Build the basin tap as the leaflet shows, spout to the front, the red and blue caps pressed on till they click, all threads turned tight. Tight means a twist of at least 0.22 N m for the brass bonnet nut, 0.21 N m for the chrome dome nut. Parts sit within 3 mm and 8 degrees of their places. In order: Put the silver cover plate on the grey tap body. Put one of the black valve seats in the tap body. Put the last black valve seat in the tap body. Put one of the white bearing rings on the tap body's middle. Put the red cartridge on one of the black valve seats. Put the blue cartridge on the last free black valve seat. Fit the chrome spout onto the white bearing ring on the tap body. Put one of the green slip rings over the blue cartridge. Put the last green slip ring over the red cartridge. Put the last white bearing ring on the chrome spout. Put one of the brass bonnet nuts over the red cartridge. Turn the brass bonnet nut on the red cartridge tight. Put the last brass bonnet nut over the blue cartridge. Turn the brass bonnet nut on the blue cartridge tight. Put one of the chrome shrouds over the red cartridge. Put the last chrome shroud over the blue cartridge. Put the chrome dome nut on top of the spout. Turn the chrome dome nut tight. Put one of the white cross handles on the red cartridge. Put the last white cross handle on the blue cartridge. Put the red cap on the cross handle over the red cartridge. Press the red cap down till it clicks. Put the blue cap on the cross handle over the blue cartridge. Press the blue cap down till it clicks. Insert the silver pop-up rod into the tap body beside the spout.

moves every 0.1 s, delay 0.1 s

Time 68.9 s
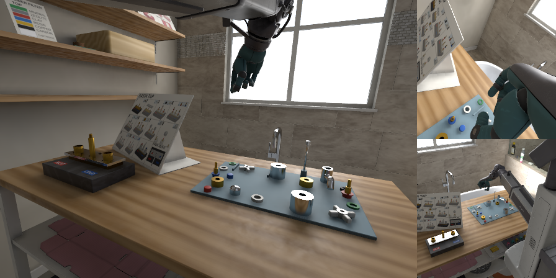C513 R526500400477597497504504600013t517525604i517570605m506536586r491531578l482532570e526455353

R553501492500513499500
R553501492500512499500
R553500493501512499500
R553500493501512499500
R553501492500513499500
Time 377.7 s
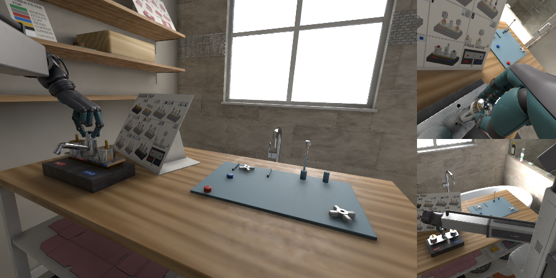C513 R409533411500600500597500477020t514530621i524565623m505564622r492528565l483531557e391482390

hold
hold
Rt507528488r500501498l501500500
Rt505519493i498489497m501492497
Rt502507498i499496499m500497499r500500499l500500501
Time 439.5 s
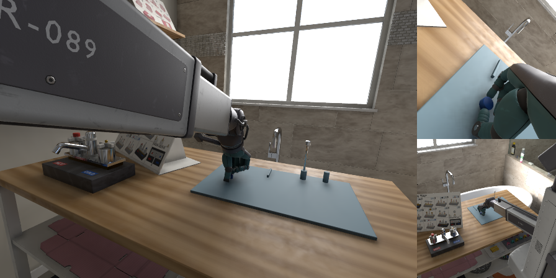C513 R522567405499600499539501592005t517530604i518565605m506536587r492531578l481532570e505510356

Rt500499499i500500499
Rt500501498i500498498m500499497r500499497l501500498
R501499500m500498496r500499496l502499496
R501496500t500503499i500497499m500498496r500499496
R499491500i500497500m500498496r500499496l502499496
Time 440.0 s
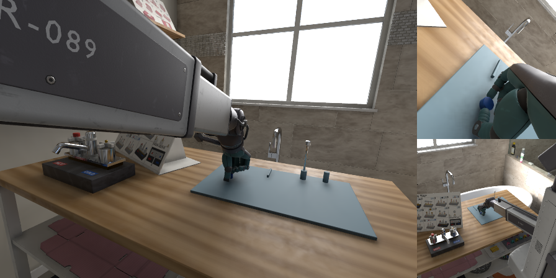C513 R522566405499600499539501592003t517531603i518564604m507535583r492530575l482531567e505510356

R491486499500499500500m500498496r500499496l501499496
R481482499500497500500i501496499m500499496r500499496
R469478499501495500500t501502499m500499496r500499496l501500498
R459477498500494500500r500499496l501501498
R454477498500494500500m500500497
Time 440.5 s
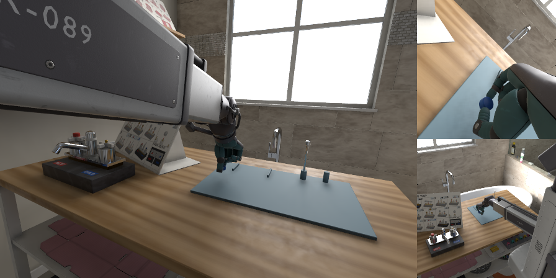C513 R514558405500600500535500594002t518531604i518563605m507533578r492529571l483530562e498503354

R455478498500494501500
R455478498500493501500
R454479498500493500500
R453481498500494500500
R453481498500494501500
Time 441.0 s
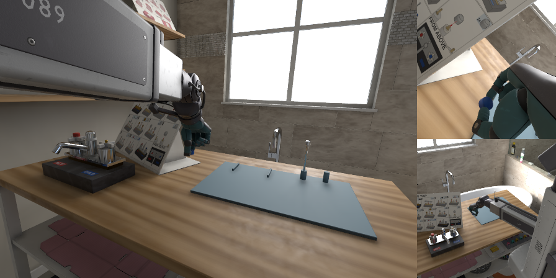C513 R485545404501600500523500597002t518532604i519563605m507533575r492528569l483531561e475491351

R453481498500494501500
R454482498500494501500
R453484498500494501500
R452486498500494501500
R451491498500493501500
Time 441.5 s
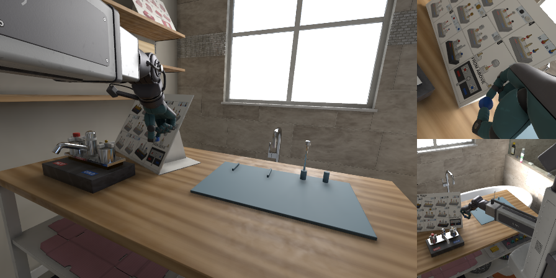C513 R459535403501600500512500599002t518532604i519563605m507533575r492528569l483531561e456484350

R451495498499493501500
R450497498499493501500
R452499498500494501500
R462505499500495500500
R473508499500496501500
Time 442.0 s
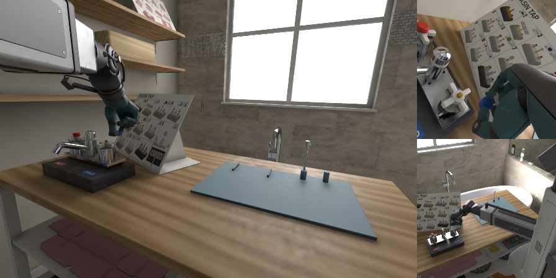C513 R434533403501600499501501600002t518532604i519563605m507533575r492528569l483531561e440482350

R487506500t499502499m500500499r500501498
hold
R502500500500500500500
hold
hold
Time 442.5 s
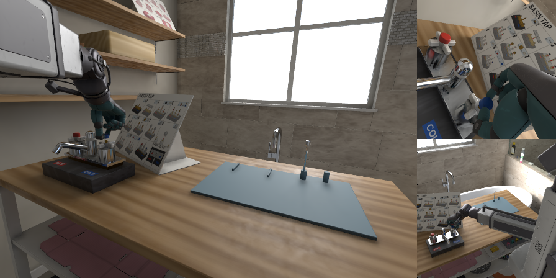C513 R426536402500600500497500600002t518532604i519563605m507533574r492529568l483531560e435484350

R502502501501500502500
R502505502503500504500
R502506502
R501505501
R501504500
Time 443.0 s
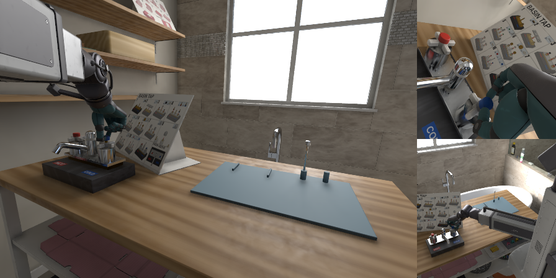C513 R426537403497600502497498600002t518532604i519563605m507533574r492529568l483531560e436486349

R501504500
hold
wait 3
Rl501500500
Rt500501500i500499500r500500499l501500500
Rt500499500i500501500r500500501l500500501
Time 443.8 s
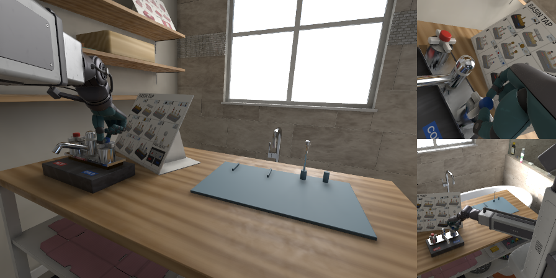C513 R426539403497600502497498600002t517532604i519563605m507533574r492529568l483531560e436488349

Rr500500501l500500501
Rt500498500i500501500r500500499
Ri500501500r500500499
R502499500t500496500i500503500
Rt500496500i499505500m500501504r499500503l500500502
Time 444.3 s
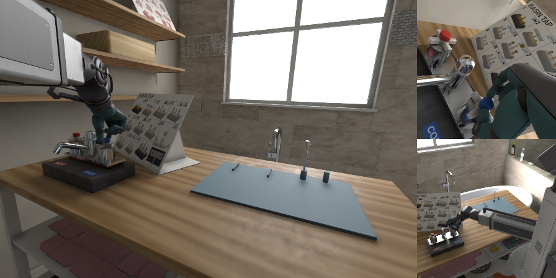C513 R426539403497600502497498600006t517529604i518566605m507533574r493529569l483531561e436488349

Rm500502508r499500504l499501504
Ri499502500m500502508r499500505l499501505
Rm500502507r500501503l500501505
Rr500501503
R501499500m499501503r500501503
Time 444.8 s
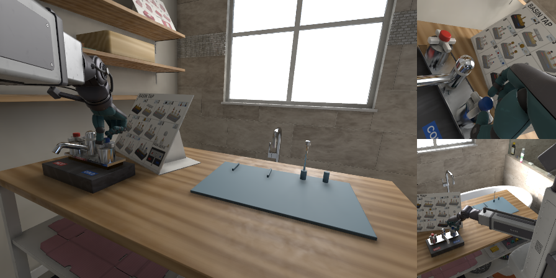C513 R426539403497600502497498600012t518526604i517570605m507535585r492530575l482532567e436488349

R501497500l500501502
R501496501r500501502l500501504
R501493500498500499500m500501501l500500502
R501490499497500498500
R501492499l500500501
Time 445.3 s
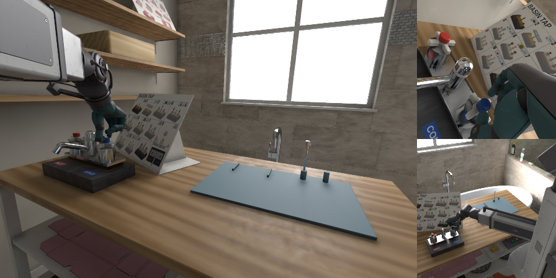C513 R426536402499600500497500600013t518526604i517570605m506536586r492531578l482532569e436484350

hold
hold
Rt500502500i500498500
Rt500505500i501495500
hold
Ri501495499
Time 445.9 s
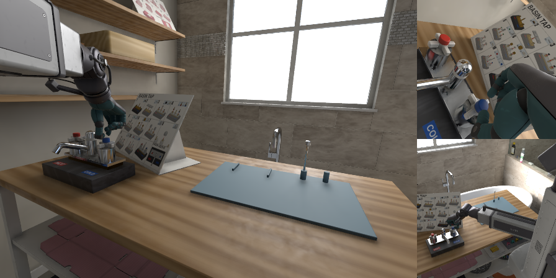C513 R426535402499600500497500600008t518529604i518567605m506536587r492531578l482532570e435484350

Ri500495499
Rt500501500i500495499
Rt500502500i500495499
Rt500503500i501495499
Rt500504500i501496499
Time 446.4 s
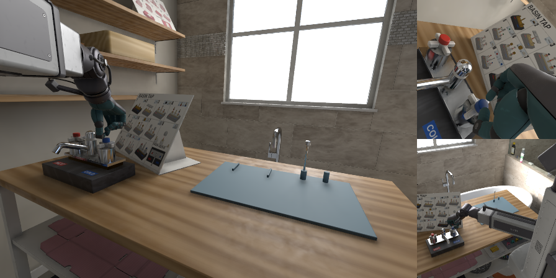C513 R426535402499600500497500600000t517533604i519559604m506536587r492531578l482532570e435484350

Rt500504500i501496499
Rt500504500i500496499
Rt500504500i500496499
Rt500504500
Rt500503500
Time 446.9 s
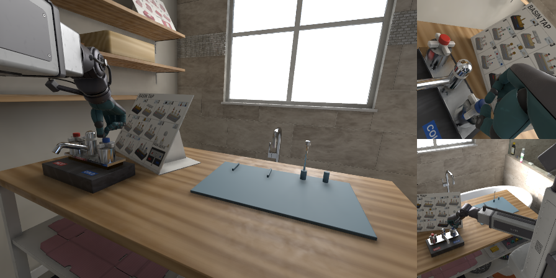C513 R426535402499600500497500600000t517539604i520553602m506536587r492531578l482532570e435484350

R501501501t500503500
R501503501t500503500
R501506500t500503499
R501507500t500503499
R502508500t501500498i501497498r500500499
